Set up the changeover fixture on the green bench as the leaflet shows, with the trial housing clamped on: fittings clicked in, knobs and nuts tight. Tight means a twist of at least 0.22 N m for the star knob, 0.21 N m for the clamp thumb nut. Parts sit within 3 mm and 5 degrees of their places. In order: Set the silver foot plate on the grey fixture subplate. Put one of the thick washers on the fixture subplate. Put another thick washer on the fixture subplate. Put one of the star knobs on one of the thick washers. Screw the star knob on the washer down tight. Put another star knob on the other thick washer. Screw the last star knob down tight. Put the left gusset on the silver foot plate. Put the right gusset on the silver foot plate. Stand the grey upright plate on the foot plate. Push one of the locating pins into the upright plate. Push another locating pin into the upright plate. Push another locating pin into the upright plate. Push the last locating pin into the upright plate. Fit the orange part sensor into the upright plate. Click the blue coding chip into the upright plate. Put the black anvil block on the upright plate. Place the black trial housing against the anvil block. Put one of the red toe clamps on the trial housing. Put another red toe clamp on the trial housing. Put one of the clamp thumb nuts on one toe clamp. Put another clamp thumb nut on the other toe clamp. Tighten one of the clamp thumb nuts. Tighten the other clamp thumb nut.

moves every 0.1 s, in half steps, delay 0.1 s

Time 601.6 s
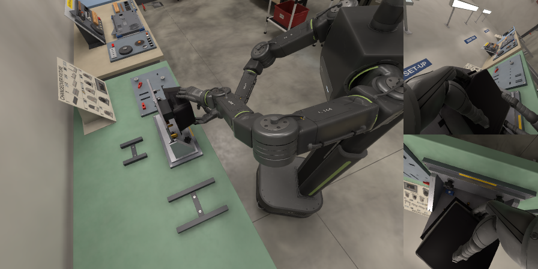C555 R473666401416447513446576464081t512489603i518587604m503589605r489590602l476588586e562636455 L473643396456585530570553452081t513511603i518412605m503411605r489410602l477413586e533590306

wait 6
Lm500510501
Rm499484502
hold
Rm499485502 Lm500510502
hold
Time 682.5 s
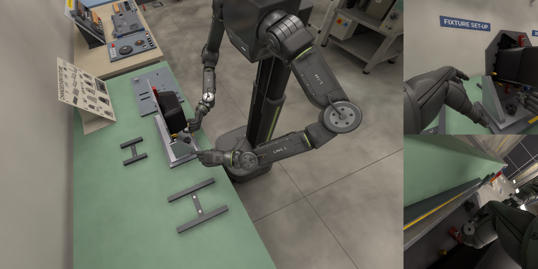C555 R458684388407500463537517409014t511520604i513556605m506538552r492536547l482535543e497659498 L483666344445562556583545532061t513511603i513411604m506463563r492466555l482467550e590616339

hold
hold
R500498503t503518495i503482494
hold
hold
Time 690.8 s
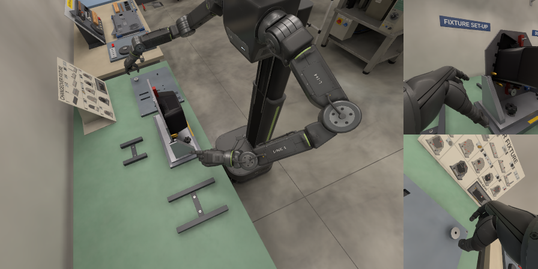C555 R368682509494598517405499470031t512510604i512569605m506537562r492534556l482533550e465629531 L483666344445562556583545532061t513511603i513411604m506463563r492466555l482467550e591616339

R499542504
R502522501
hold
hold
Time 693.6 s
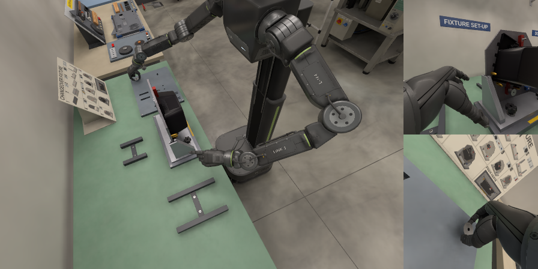C555 R368695510496598517404500472014t513519604i513556605m506537560r492534554l482533548e462631522 L483666344445562556583545532061t513511603i513411604m506463563r492466555l482467550e591616339

R504430498500498503500i502482494m500500497r500500498l501500498
R519420484503494510500r500500498l500500498
R542426461509486519500m500500497r500500498l500500498
R566438439512478528500
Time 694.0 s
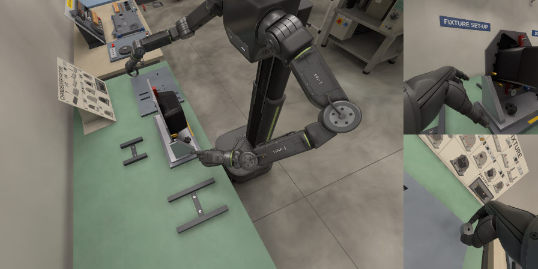C555 R369684508492598518404498471014t513520604i512556605m506537557r492534551l483533546e464631528 L483666344445562556583545532061t513511603i513411604m506463563r492466555l482467550e591616339

R579450424513474534500m500500498r500500498l500501498
R582456419515472535500m500500498r500500498
R583458417515472535500
R583460417515472535500
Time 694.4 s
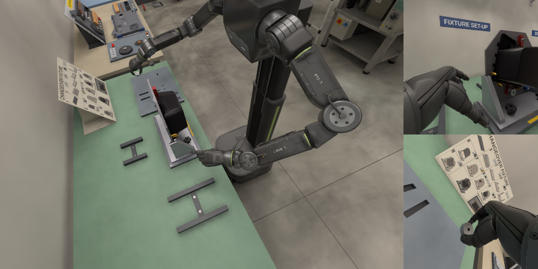C555 R380675496471593524411483457014t513520604i512556605m506537554r492534549l482534544e474634538 L483666344445562556583545532061t513511603i513411604m506463563r492466555l482467550e591616339

R583460417515470535500m500501499r500501499l500501499
R583462417515470538500
R584462420515470538500e539522508
R584462420515472538500e535522503
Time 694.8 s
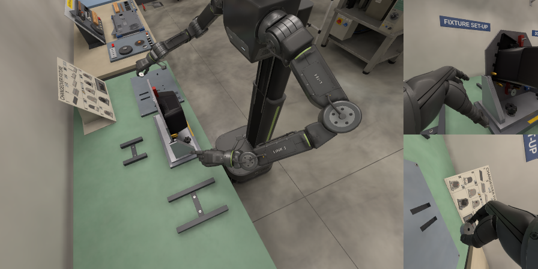C555 R393668483449582525425471441015t513520604i512556605m506538553r492534548l482535543e482638542 L483666344445562556583545532061t513511603i513411604m506463563r492466555l482467550e591616339

R583460421516472536500t501519495r499501499l500501500e531522498
R581462420516472536500e531524490
R581462420516472536500e531526488
R581462420515472538500
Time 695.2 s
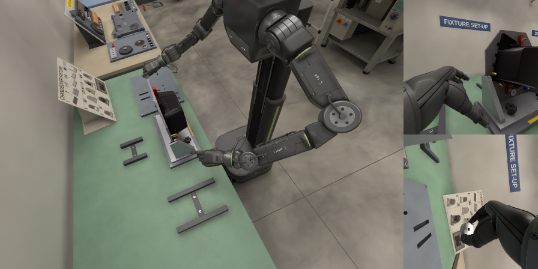C555 R406662469429567522442463427015t513520604i512556605m506538553r491535547l482535543e488642542 L483666344445562556583545532061t513511603i513411604m506463563r492466555l482467550e591616339

R580462422515472538500
R579462424515472538500
R579462424516470536500
R579462424516470536500
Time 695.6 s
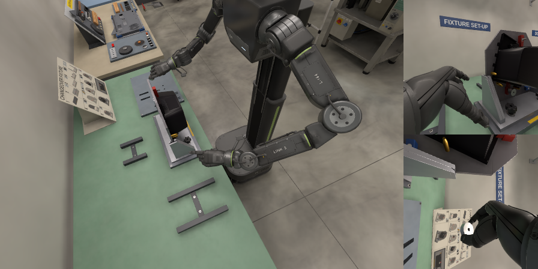C555 R419655456414549515463460416015t512520604i512556605m506538553r491535547l482535543e493646539 L483666344445562556583545532061t513511603i513411604m506463563r491466555l482467550e590616339

R579462424516472536500e509518480
R579462424515472538500e506516477
R579462424515472538500
R578462425515470538500
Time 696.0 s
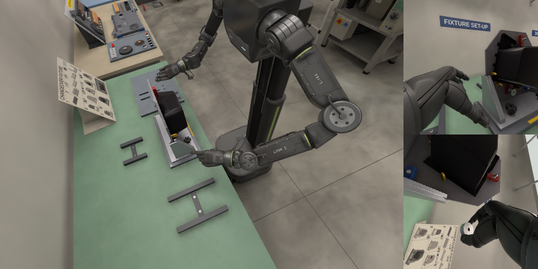C555 R431648442404529504486463408015t512520604i512556605m506538553r491535547l482535543e495650535 L483666344445562556583545532061t513511603i513411604m506463563r492466555l482467550e590616339

R578462425516470536500
R577462427516470536500
R575462426516472536500
R575460426515472538500
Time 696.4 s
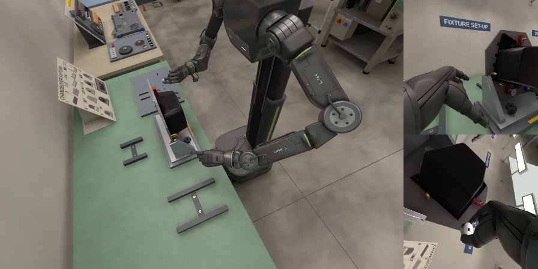C555 R444641429401508489508471405015t512520604i512556605m506538553r491535547l482536543e495652530 L483666344445562556583545532061t513511603i513411604m506463563r492466555l482467550e590616339

R575462426515470538500e476506461
R567462427515472535500e466502458
R551466428514472532500
R520472433511478525500
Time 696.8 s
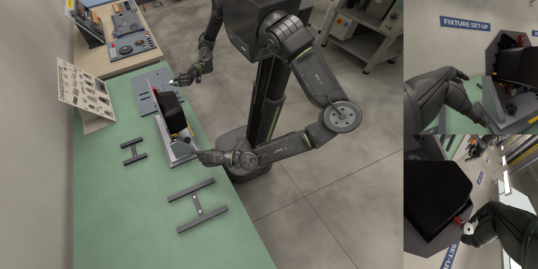C555 R456634416404489474528483405015t512520604i512556605m506538553r491535547l482535543e492654524 L483666344445562556583545532061t513511603i513411604m506463563r492466555l482467550e590616339

R484480447507484517500
R457488460
R445494473
R456496483
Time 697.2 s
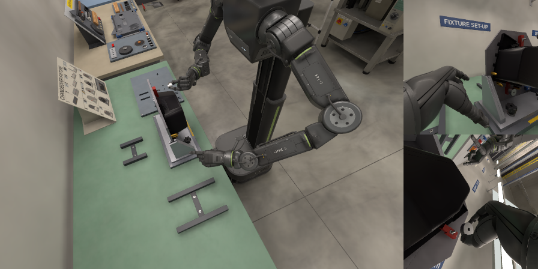C555 R454631406408481465537490407015t512520604i512556605m506538553r491535547l482535543e485652517 L483666344445562556583545532061t513511603i513411604m506463563r492466555l482467550e590616339

hold
hold
hold
hold
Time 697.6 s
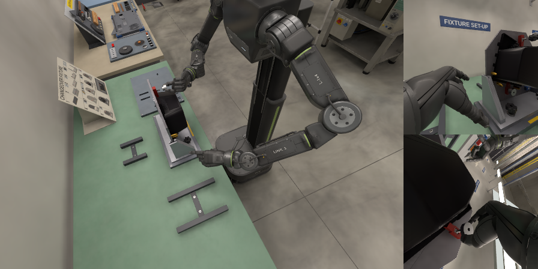C555 R449630404408481465537490408015t512520604i512556605m506538553r491535547l482535543e482651515 L483666344445562556583545532061t513511603i513411604m506463563r492466555l482467550e591616339

hold
hold
R500500503
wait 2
R500498503
hold
R497498500
R494498498500502500500
R491498496
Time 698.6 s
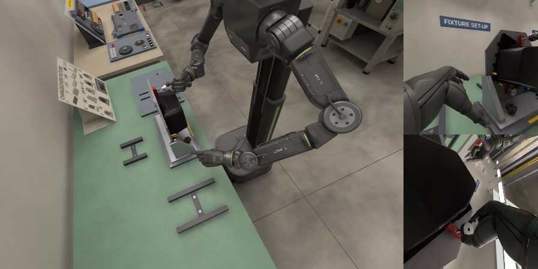C555 R449630404408481465537490408015t512520604i512556605m506538553r491535547l482535543e482651515 L483666344445562556583545532061t513511603i513411604m506463563r492466555l482467550e591616339

R489498495499502502500
R488498496
R490498497
R491498499500500500500
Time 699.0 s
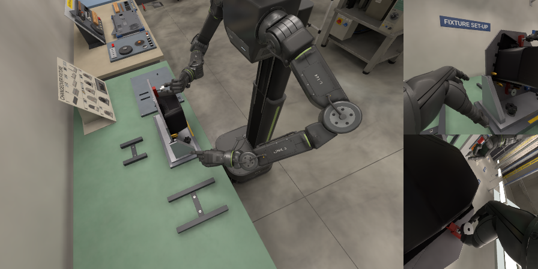C555 R447630403408481466536490407015t512520604i512556605m506538553r491535547l482535543e482651513 L483666344445562556583545532061t513511603i513411604m506463563r492466555l482467550e591616339

R493500500
R494500501
hold
hold
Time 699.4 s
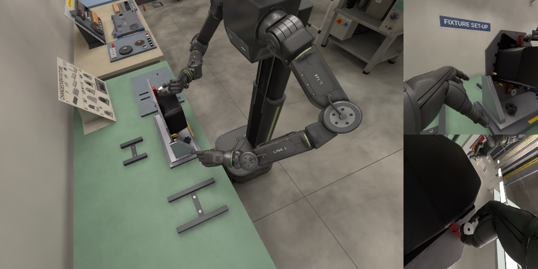C555 R446630402408481466536491407015t512520604i512556605m506538553r491535547l482535543e481651512 L483666344445562556583545532061t513511603i513411604m506463563r492466555l482467550e591616339

hold
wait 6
R501498506
hold
hold
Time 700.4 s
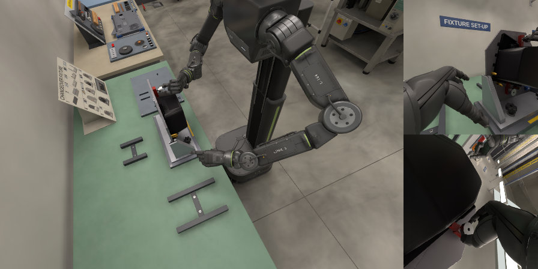C555 R445630402408481466536491407015t512520604i512556605m506538553r491535547l482535543e481651513 L483666344445562556583545532061t513511603i513411604m506463563r492466555l482467550e591616339

hold
R498500503
R494500501
R491498499
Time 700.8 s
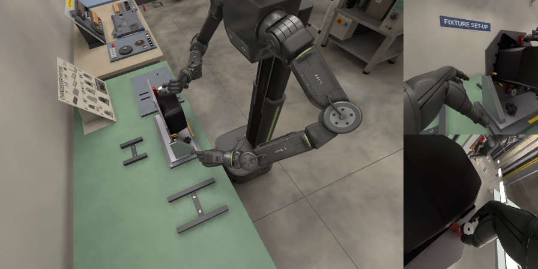C555 R445630402408481466536491407014t512520604i512556605m506538553r491535547l482536543e481651513 L483666344445562556583545532061t513511603i513411604m506463563r491466555l482467550e591616339

R490498500
hold
hold
hold
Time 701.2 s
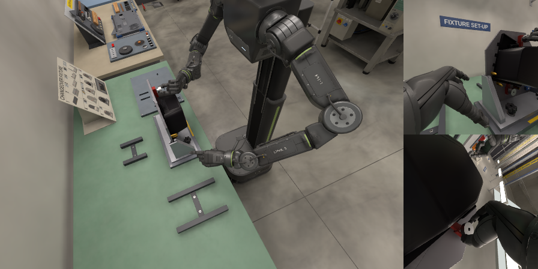C555 R444630402408481466536491407014t512520604i512556605m506538553r491535547l482535543e480651512 L483666344445562556583545532061t513511603i513411604m506463563r492466555l482467550e591616339

R498500503
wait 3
R499500504t501509498i502491498 L499496512492502501500t500495501i500510501
R502500504t501500500i500499500 L498492520485504504500t500489501i500516501
Rt500499500i500501500 L496490537474506506500t500488501i500515501
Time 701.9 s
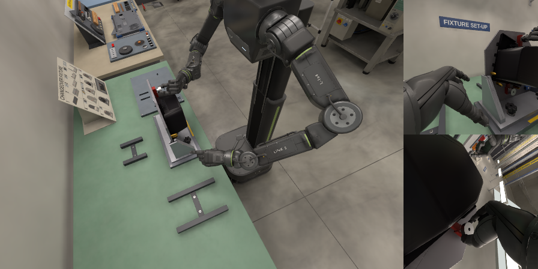C555 R444630402408481466536490407015t512520604i512557605m506538553r491535547l482535543e481651512 L483666345445563555583546531055t513508604i513417605m506463563r492466555l482467550e591616339

R502498504t500498500i500501500 L495486545464508509500t500487500i500513500
Rt500498500i500501500 L493484554457510509500t499488500i499506500
Rt500497500i500502500 L494484557454510509500t500495500i500505500
R502498504506500499500t500496500i500505500m500499503r500500501l500498502 L494484557453512511500t500495500i500502500
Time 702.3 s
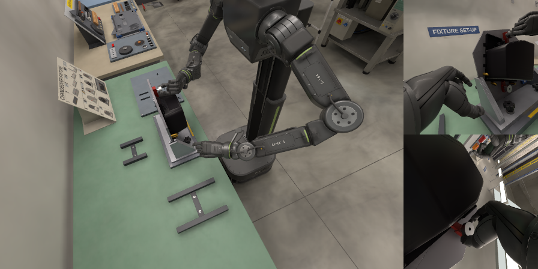C555 R444630402408481466536491407018t512518604i512559606m506538553r491535547l482535543e481651512 L482664351444570544582555517032t512492604i513432605m506463563r492466555l482467550e592617340

R502498504513500499500t501497500m500500505r500499505l500499502 L496484558455512512500t500497500
R501496506523500499500m500500505l501498504 L494484557455512512500t500497500
R501496506531500498500t501500500m499500505r500499503l500499502 L494484557455512512500t501491499i501510499m500500499r500500499l500500499
R501496506537500497500m499499504r500500502 L494486557453512511500t500499500i499500500m500501500r500501500l501500500
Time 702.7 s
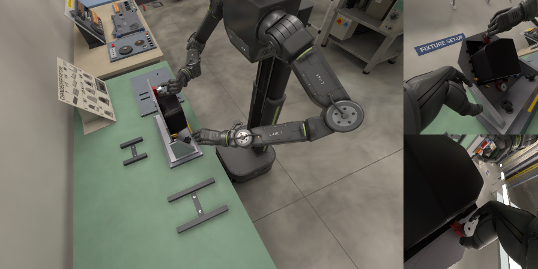C555 R444630402408484465536498407023t512515604i512564606m506538558r491534552l482533546e477648513 L481662360442576528579561496028t513489604i513434605m506463563r491466555l482467550e593618341

R501496506541502497500m500499504r500500502l500500501 L495490555453512511500i499498500r500500501
R501494506541500497500m500500502 L496494551454510509500r500500501
R503494507540500496500i500499500r500500502l501500501 L496500547456510510500i500498500
R504496505532500496500l501500501 L498506540456510510500
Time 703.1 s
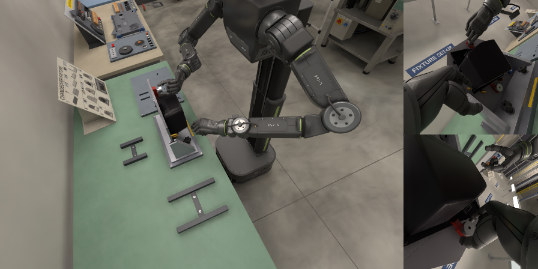C555 R444630402407493463535519408023t513515604i512564606m505537562r491534554l482533547e467640512 L479661368439578511574562474026t513488604i512434605m506464563r492466556l483467550e592619341

R502498504524500497500l500500501 L499512536455512512500
R502498504516500499500m500500501l500500501 L498516533453512511500
R500498503507500500500l500500501 L498518530454512509500
Rl500500501 L499520529454512509500
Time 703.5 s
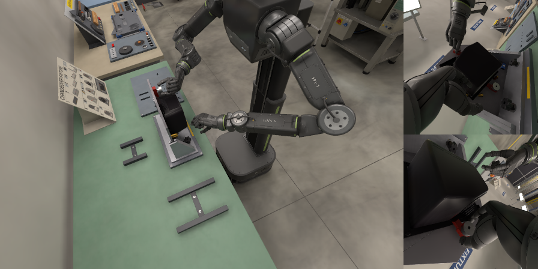C555 R444630403407499462536531412023t513515604i512564606m505537562r491534555l482533548e461634510 L479663373434575494568557454027t513488604i513434605m506464563r492466556l483467550e591621341

R500498503 L499520529454512509500
Rl501500501 L499520529453510511500
L500520527455510512500
L500522527456512510500
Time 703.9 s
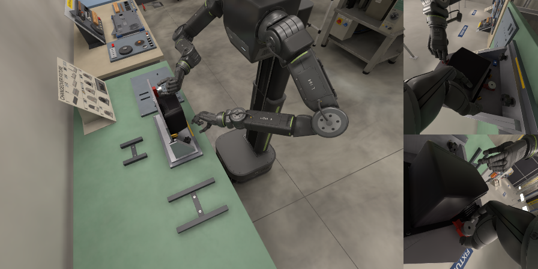C555 R444630403407500462536531412023t513515604i512564606m505537563r491534555l482533549e461634510 L478666377429567479562546436027t513488604i513434605m506464563r492466556l483467550e588623341

L499522526454512509500
L499522526454512509500
L499522526454510509500
L500522527456510510500e483520507
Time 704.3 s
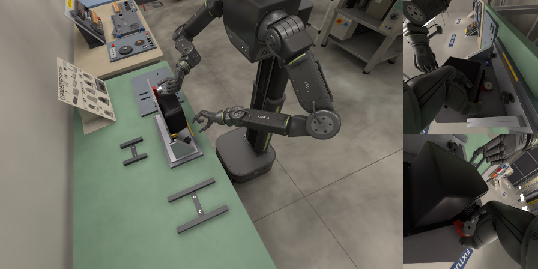C555 R444630403407500462536531412023t513515604i512564606m505537563r491534555l482533550e461633510 L477670380424556468555530422027t513488604i513434605m506464563r492466556l483467550e586627343

L500524527454512509500
L500524527453512511500
L499524526453512511500
L499524526453510511500
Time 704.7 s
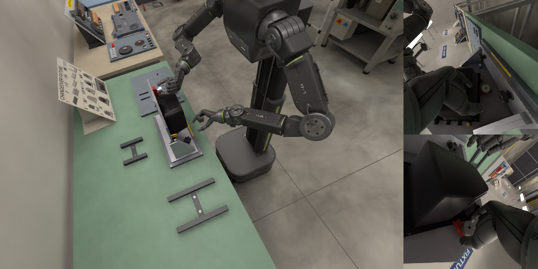C555 R444630403407500462536531412023t513515604i512564606m505537563r491534555l482533550e461633510 L477673384418541460549511413027t513488604i513434605m506464563r492466556l483467550e583630344

L500524524454510509500
L500522524456510510500
L500524524456512510500
L500524524454512509500
